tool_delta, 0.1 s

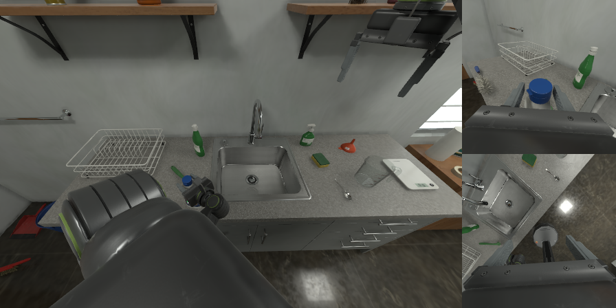R 316 138 366, 0 100 0, 72 0 -69, 110. L -191 553 389, -70 26 67, 69 1 72, 58. Camera 1652, 0 71 71, 100 0 0

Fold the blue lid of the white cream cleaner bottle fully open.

R500500500 L500501500500500500471
